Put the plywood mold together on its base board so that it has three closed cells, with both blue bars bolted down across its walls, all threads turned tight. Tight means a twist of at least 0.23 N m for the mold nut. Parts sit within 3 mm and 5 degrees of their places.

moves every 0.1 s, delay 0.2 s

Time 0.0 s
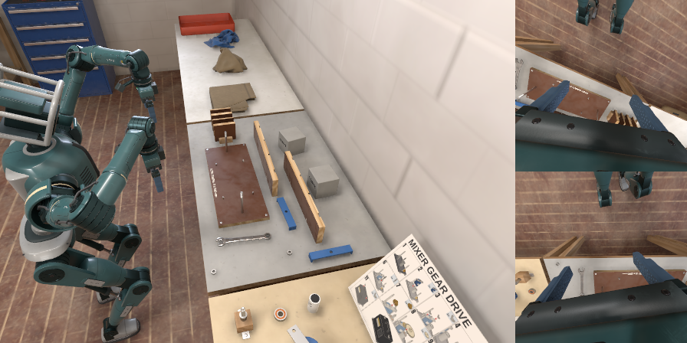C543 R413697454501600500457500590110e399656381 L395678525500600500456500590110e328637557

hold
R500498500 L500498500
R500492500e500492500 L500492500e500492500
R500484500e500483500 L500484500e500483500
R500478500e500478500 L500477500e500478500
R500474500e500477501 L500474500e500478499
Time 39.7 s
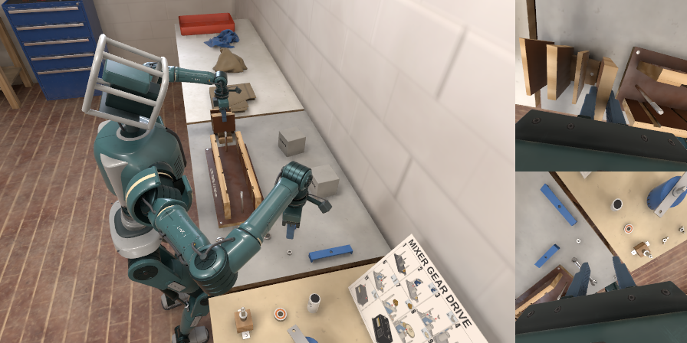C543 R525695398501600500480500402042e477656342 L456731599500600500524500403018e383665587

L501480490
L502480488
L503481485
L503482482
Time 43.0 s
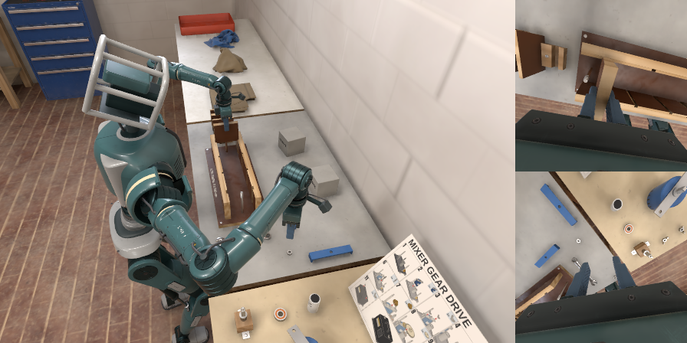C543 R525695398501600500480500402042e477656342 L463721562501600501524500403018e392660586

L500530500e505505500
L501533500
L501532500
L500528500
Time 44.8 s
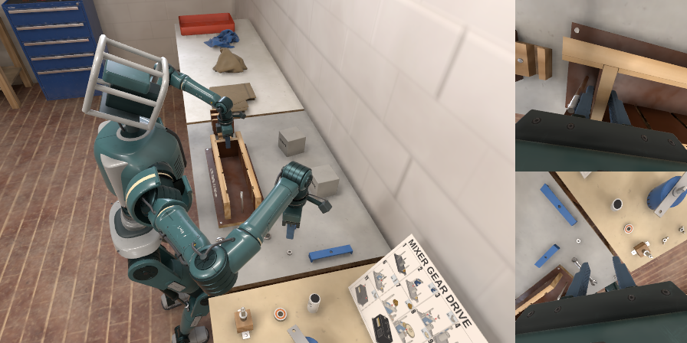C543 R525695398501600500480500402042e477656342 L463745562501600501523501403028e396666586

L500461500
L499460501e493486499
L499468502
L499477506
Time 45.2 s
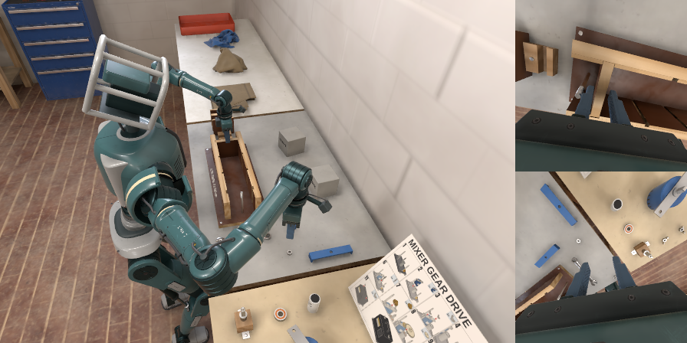C543 R525695398501600500480500402042e477656342 L463732562501600501523500403028e393662586

L498484511
L497489520
L495492531500500501500
L493495544
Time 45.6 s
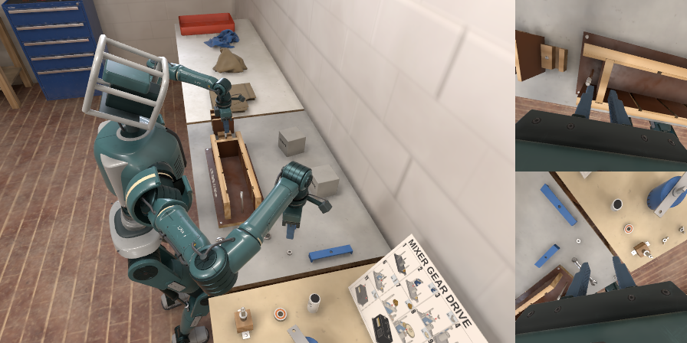C543 R525695398501600500480500402042e477656342 L462723566501600501523500403028e390661586

L491498556
L489504562
L489509562
L491513556e498502500
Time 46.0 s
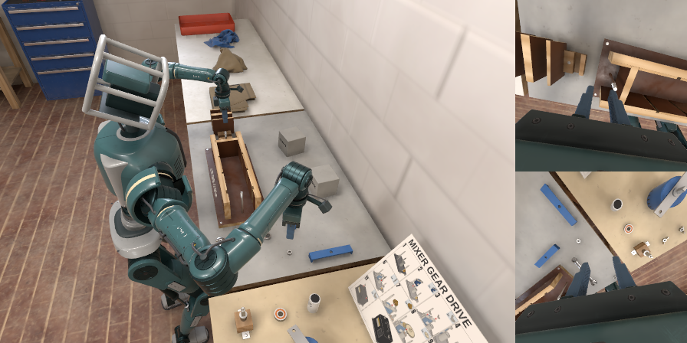C543 R525695398501600500480500402042e477656342 L459721586500600500523500403028e383664586

L493516545
L496517531
L497517518
L499517509
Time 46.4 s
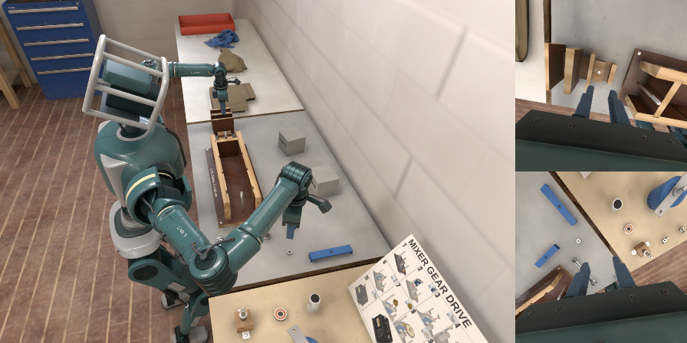C543 R525695398501600500480500402042e477656342 L454727608500600500524500403028e383665587

L500518504500500500500
L501514501
L500507500
hold
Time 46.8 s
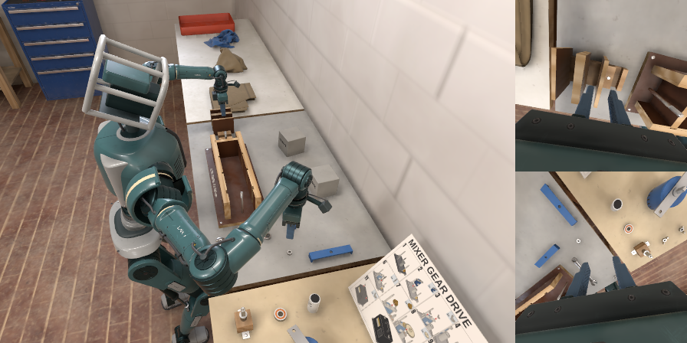C543 R525695398501600500480500402042e477656342 L454735612500600500523500403028e385667587

L500500500
hold
hold
hold
L499506500
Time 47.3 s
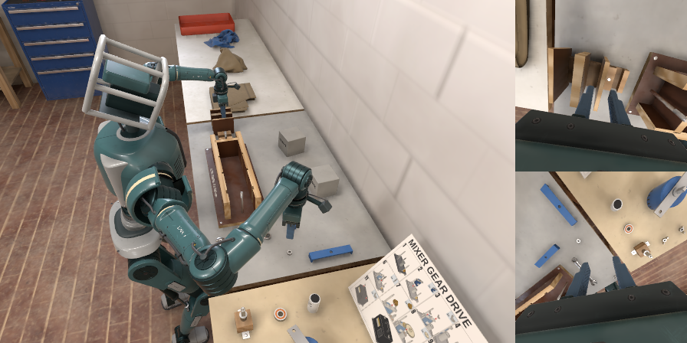C543 R525695398501600500480500402042e477656342 L454736612500600500523500403028e385667587

L497513499500500501500
L497520500
L500524500
L500522500
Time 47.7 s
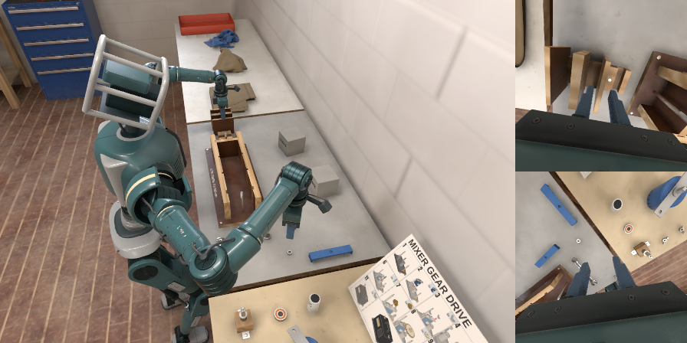C543 R525695398501600500480500402042e477656342 L453741612499600500523500403028e385668587

L500515500
L500508500
hold
hold
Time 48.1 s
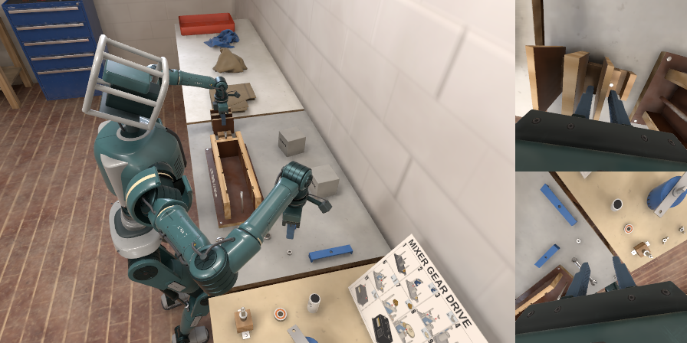C543 R525695398501600500480500402042e477656342 L453748612499600500523500403028e387670587

L500499500500500500473
hold
L500500500
hold
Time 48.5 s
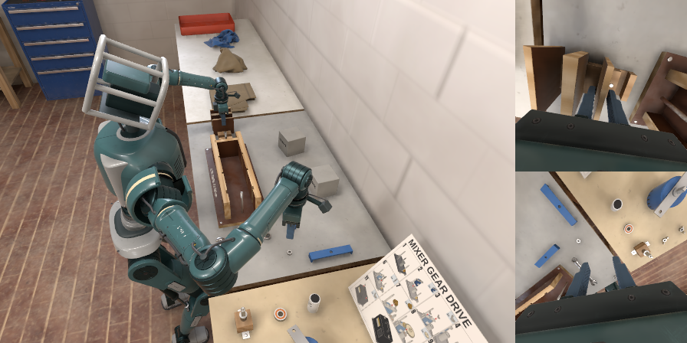C543 R525695398501600500480500402042e477656342 L453748612499600500523500403013e387670587

hold
hold
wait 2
L500492500
L500481500
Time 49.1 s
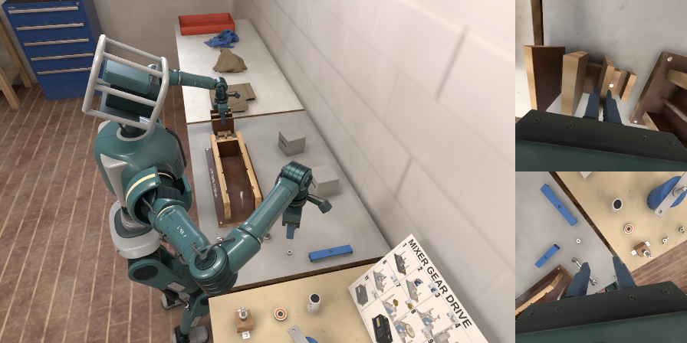C543 R525695398501600500480500402042e477656342 L453748612499600500523500403008e387670587

L500467499
L500457497e493488499
L501458494
L501465491
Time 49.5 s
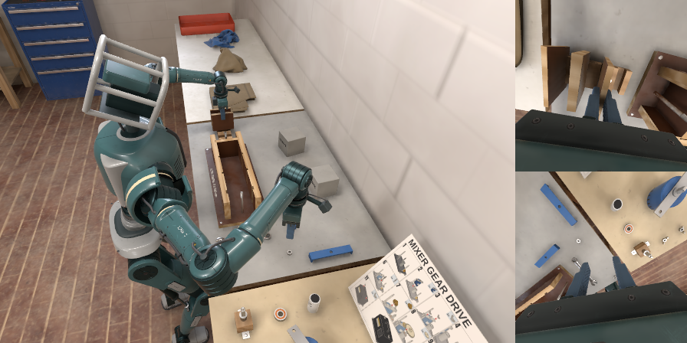C543 R525695398501600500480500402042e477656342 L453735611500600500524500403008e384667587

L502472488
L502476486
L503478481
L505478475
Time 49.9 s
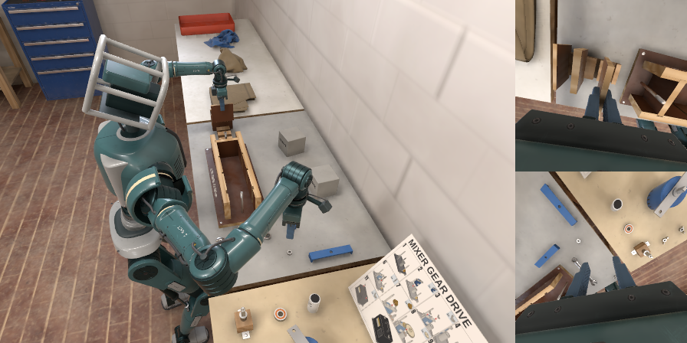C543 R525695398501600500480500402042e477656342 L454722606499600500524500403008e382664586

L507477464
L509478453
L510482445e509489499
L511487441e515486498
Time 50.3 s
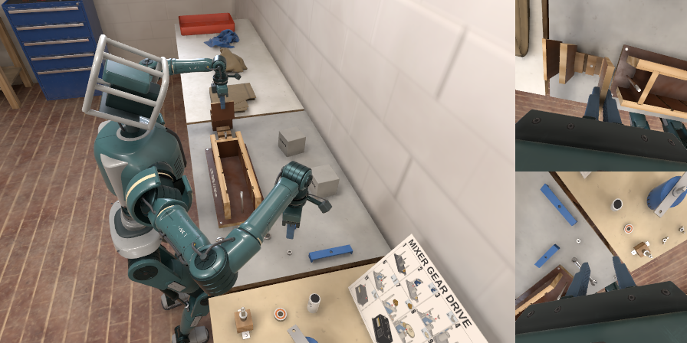C543 R525695398501600499480500402042e477656342 L457712591500600500524500403008e383662586

L512492439
L512495439
L512498438
L511501439
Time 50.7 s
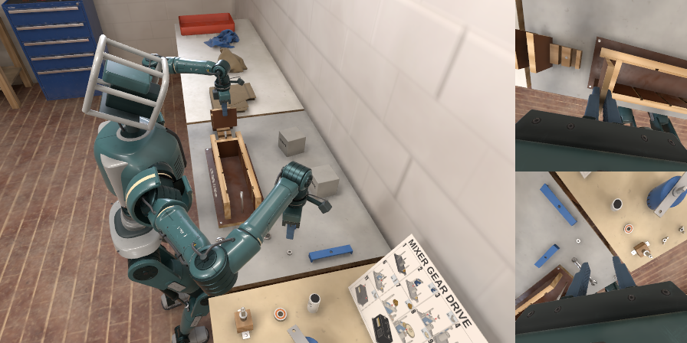C543 R525695398501600499480500402042e477656342 L463708565499600500524501403008e391656585

L511505442e535486491
L510509448e535487489
L507512462
L504515477
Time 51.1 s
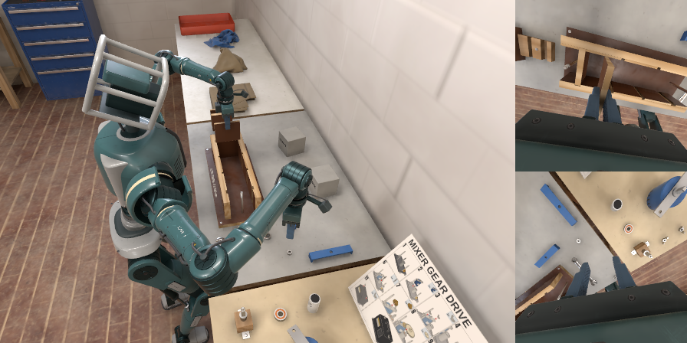C543 R525695398501600499480500402042e477656342 L468710541499600501524501403008e406651582

L502516490
L501516497
L501510499
L500504500500501500500
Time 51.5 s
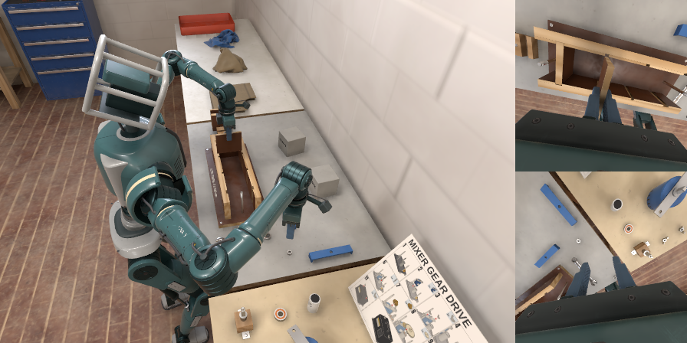C543 R525695398501600499480500402042e477656342 L469716535499600500524500403008e411652581

hold
hold
hold
L502502500
L503504500500501500500
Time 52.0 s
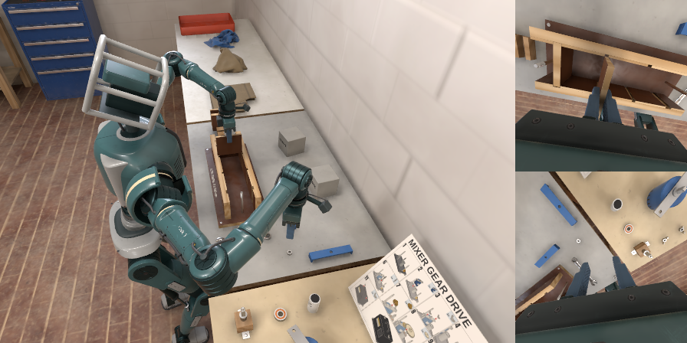C543 R525695398501600500480500402042e477656342 L469717534499600500523500403008e411652581

L502505500
L501505500
L500505500
L500505500
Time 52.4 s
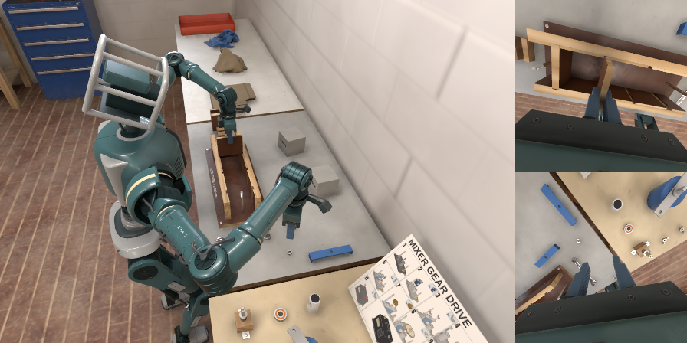C543 R525695398501600500480500402042e477656342 L470719535499600500522500402008e412653581

L500504500
hold
hold
hold
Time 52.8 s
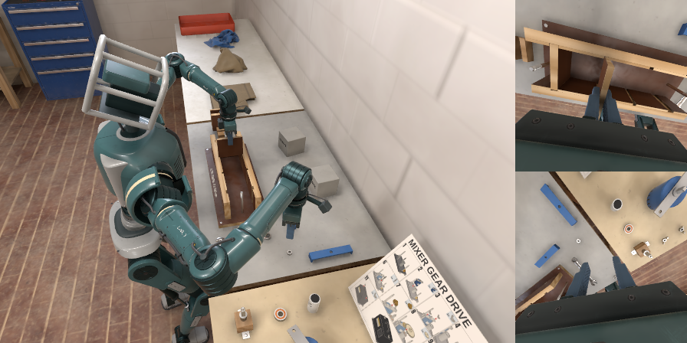C543 R525695398501600500480500402042e477656342 L470721535499600500523500403008e412654581

L500506500
L500514500
L500524500
L500531500
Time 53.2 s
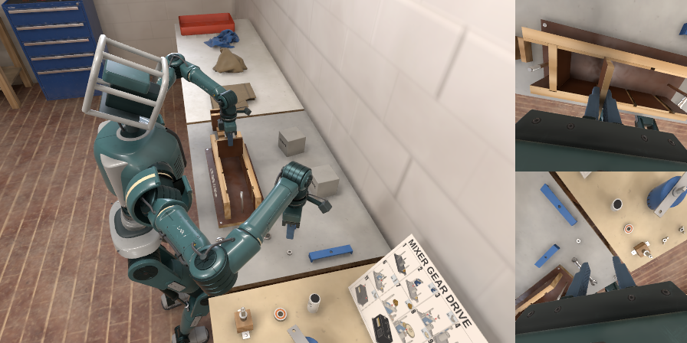C543 R525695398501600500480500402042e477656342 L470724535499600500522500403008e413655581

L500534500e506510500
L500533500
L500527500
L500521500
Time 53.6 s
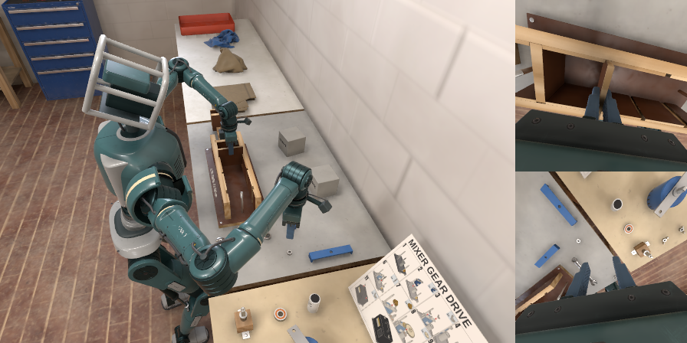C543 R525695398501600500480500402042e477656342 L470738535499600500522500403008e416660581

L501514500
L500509500
L500504499
hold
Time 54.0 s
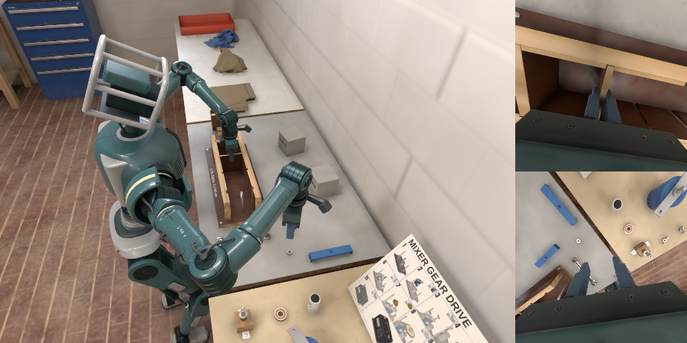C543 R525695398501600500480500402042e477656342 L470745535499600500522500403008e417663581

hold
L500502499500500500510
hold
hold
hold
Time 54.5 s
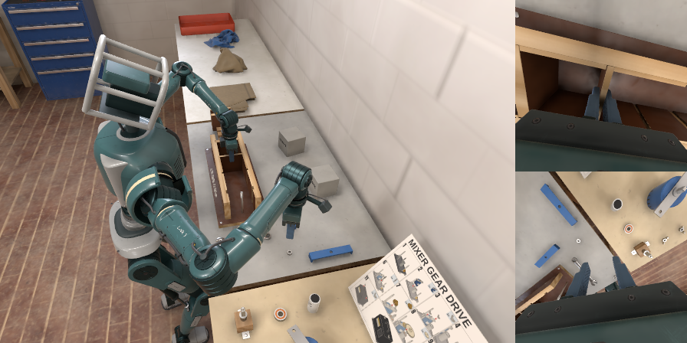C543 R525695398501600500480500402042e477656342 L470745535499600500523501403014e418663580

L499495501
L499486501
L500476501
L500467501
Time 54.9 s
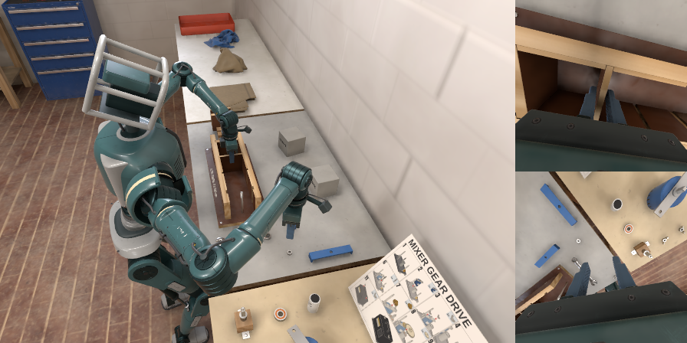C543 R525695398501600500480500402042e477656342 L469744535499600500522501403018e417662581

L499468506500500500520
L497475513
L495483526
L493486541e467497509
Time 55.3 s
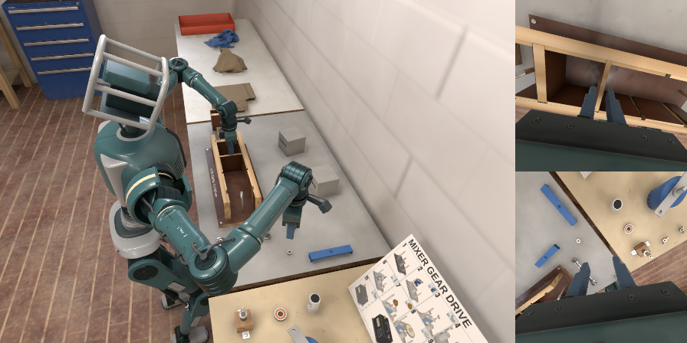C543 R525695398501600500480500402042e477656342 L469731536500600500522500403026e412658582

L490489554
L488492561
L488495564
L488497565
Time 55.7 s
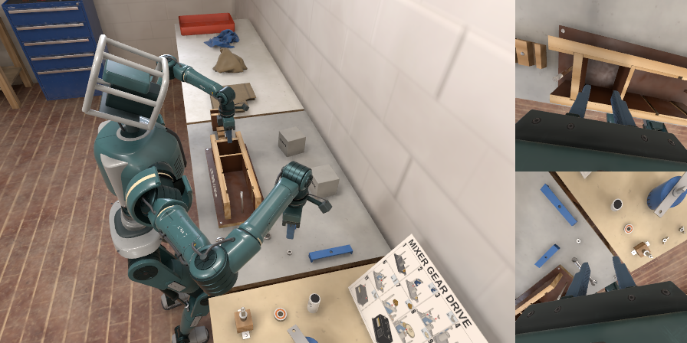C543 R525695398501600500480500402042e477656342 L465725555500600500522500403038e396659586

L488499565
L488500564
L489501564e489502500
L489503565e495501500
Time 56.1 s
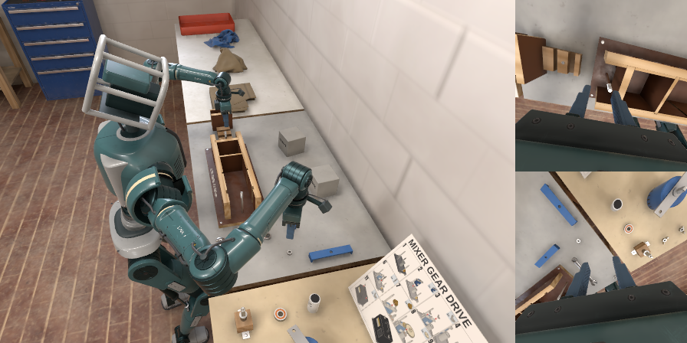C543 R525695398501600500480500402042e477656342 L460724583500600499522499403038e385664587

L489506563e500501500
L489510560
L492513550
L495516534
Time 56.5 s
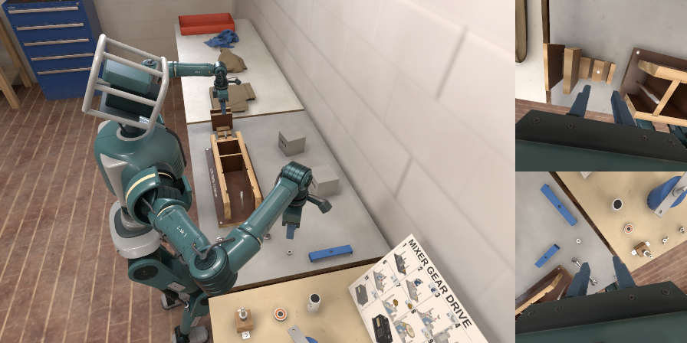C543 R525695398501600500480500402042e477656342 L454726610500600499522499403038e384664587

L498517519
L500517507
L501514502
L500508500
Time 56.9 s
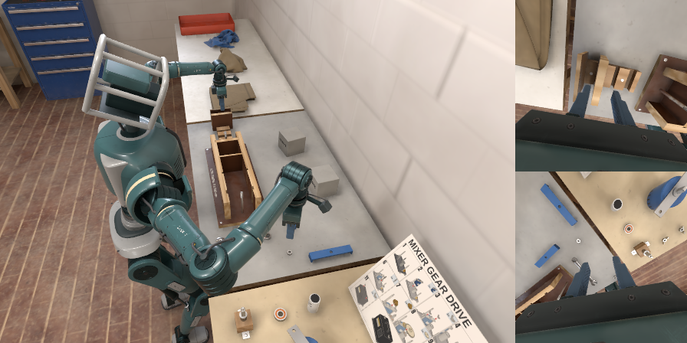C543 R525695398501600500480500402042e477656342 L451733623499600500522500403038e388666587

hold
hold
hold
hold
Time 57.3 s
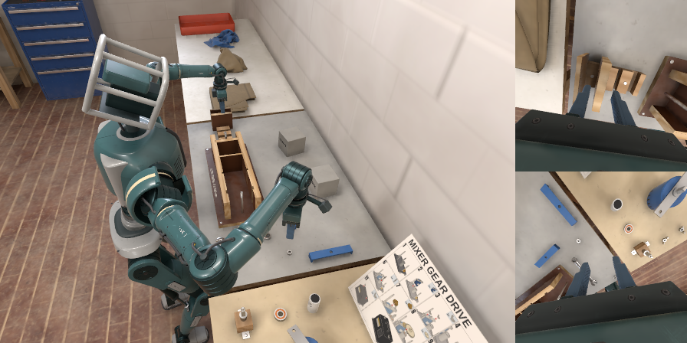C543 R525695398501600500480500402042e477656342 L451736623499600500522500403038e388667587

L498505499500499500500
L496512499
L496521499
L498525499
L500522499
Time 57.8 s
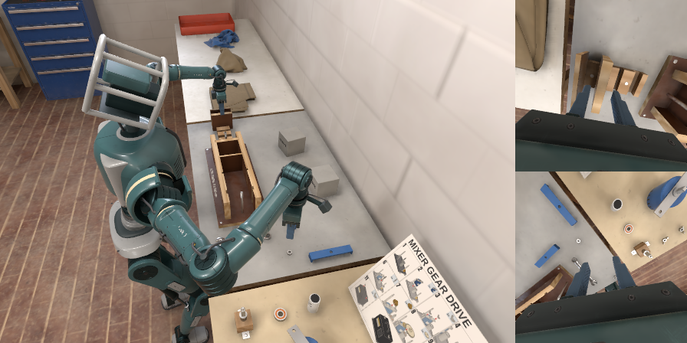C543 R525695398501600500480500402042e477656342 L450740623499600500523500403038e387668587

L500516500
L500508500
L500503500
hold
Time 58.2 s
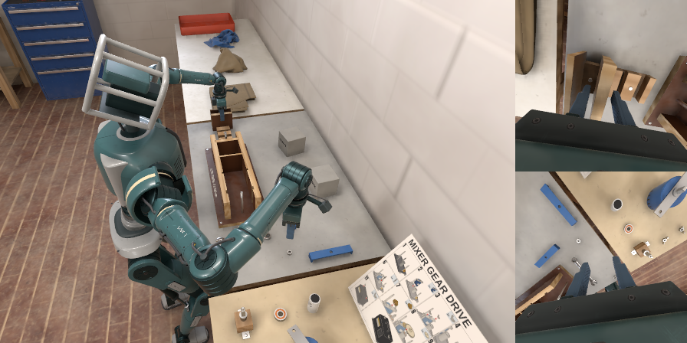C543 R525695398501600500480500402042e477656342 L450748623499600500523500403038e389670587

L500500500500500500462
hold
hold
hold
hold
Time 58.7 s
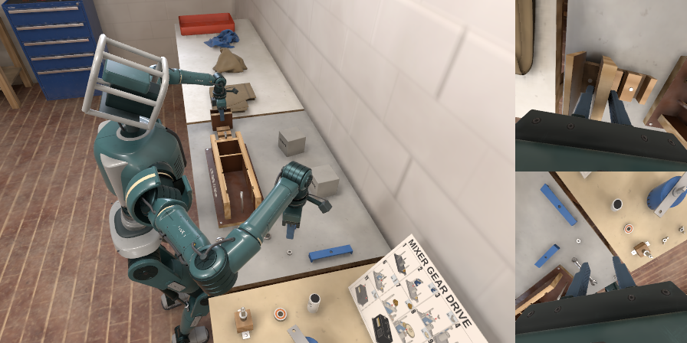C543 R525695398501600500480500402042e477656342 L450748623499600500523500403020e389670587

hold
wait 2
L500492500
L500482500
L501467499
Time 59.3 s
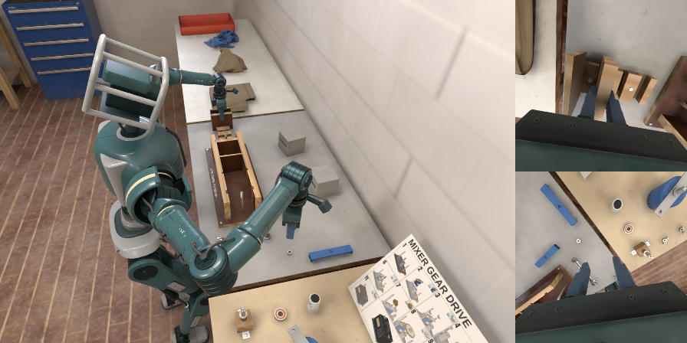C543 R525695398501600500480500402042e477656342 L450748623499600500523500403018e388670587

L500458498
L501461495e495486499
L501468492e495489499
L502472488
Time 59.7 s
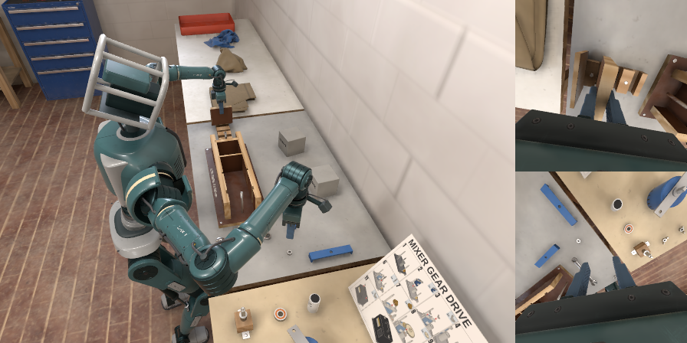C543 R525695398501600500480500402042e477656342 L450733622500600500523500403018e385666587

L502474484
L504475479
L506477473
L508478462
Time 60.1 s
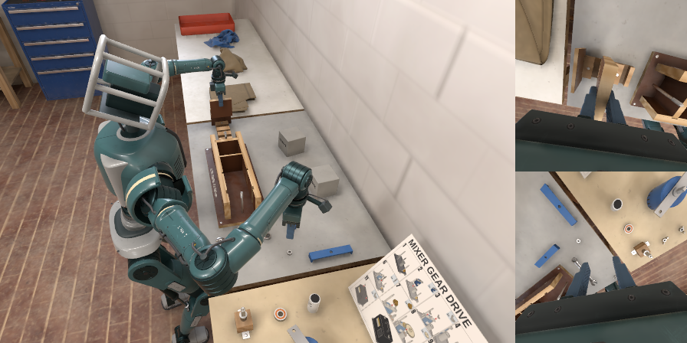C543 R525695398501600499480500402042e477656342 L451721616500600500523500403018e383663586

L510479451
L511483445
L512488442e507491499
L512493439e512490499
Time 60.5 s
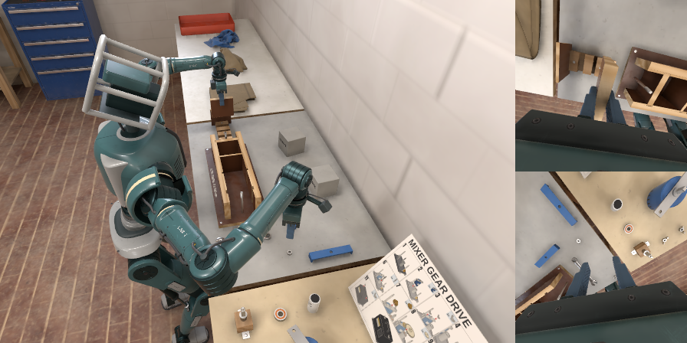C543 R525695398501600499480500402042e477656342 L455712599500600500523500403018e382661586

L512496438e516490499
L512498438e521489498
L513498439e527487496
L513498439e532485494
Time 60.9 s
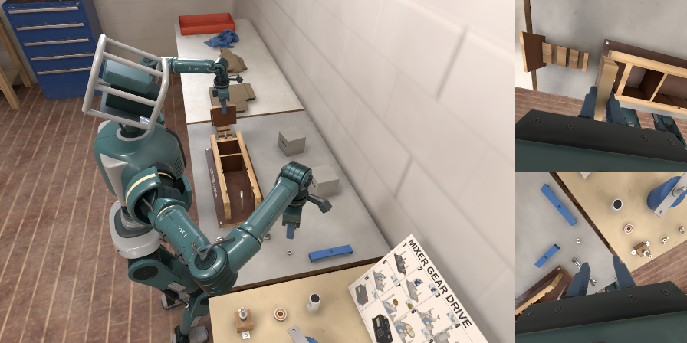C543 R525695398501600499480500402042e477656342 L461709573499600500523501403018e389657586

L513497438
L512498438
L512498439
L512498438e545482479
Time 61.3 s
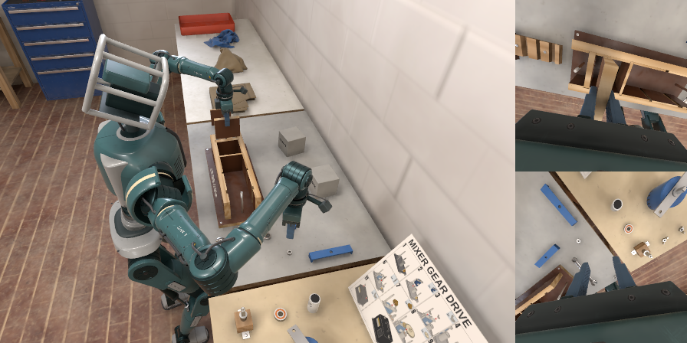C543 R525695398501600499480500402042e477656342 L467708547499600501523501403018e404650582

L512498439
L513498439
L513499439
L512501439
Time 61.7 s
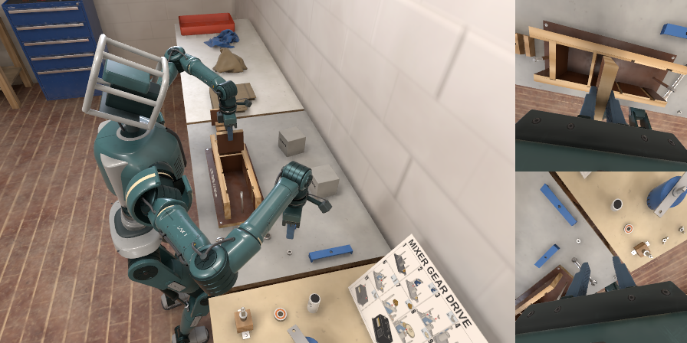C543 R525695398501600499480500402042e477656342 L472707520499600501523501403018e424644572

L512502439e541490458
L512506443
L511510448
L508513463
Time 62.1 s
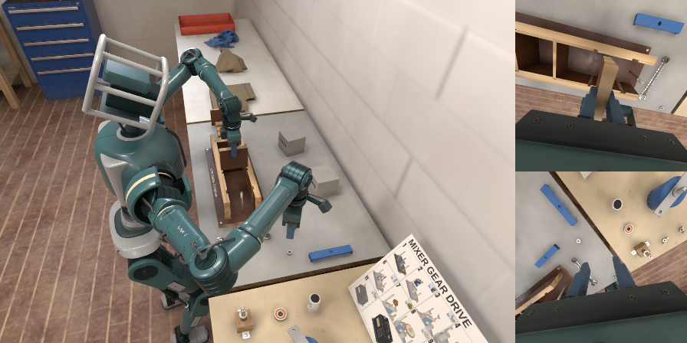C543 R525695398501600499480500402042e477656342 L478708494500600501523501403018e442640555

L505514478499500500500
L503515490
L502515497
L501510500
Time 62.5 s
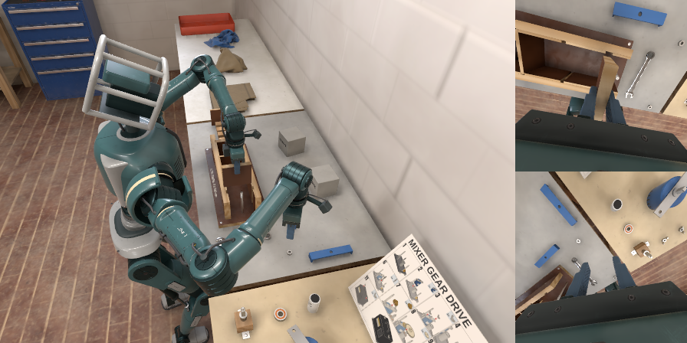C543 R525695398501600499480500402042e477656342 L481714480499600500523501403018e450642545

hold
L500500500
hold
hold
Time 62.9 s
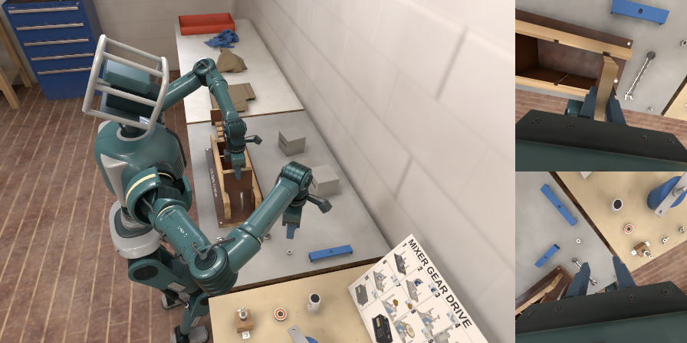C543 R525695398501600500480500402042e477656342 L481717480500600500523500403018e450644545

L503501501
L506502502501500499500
L505503502
L502502500
L500503500
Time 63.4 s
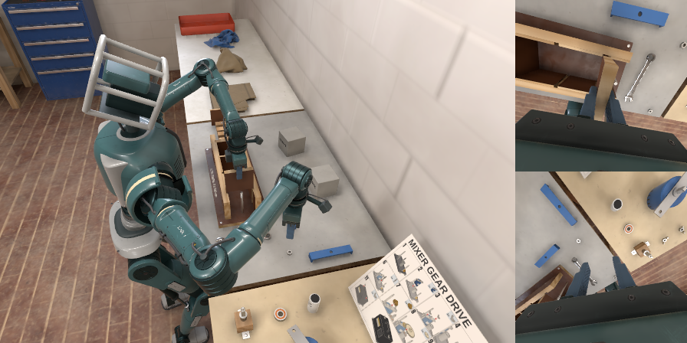C543 R525695398501600500480500402042e477656342 L483718481500600501523501403018e451644545

L500504500
L500505500
L500505500
L500503500
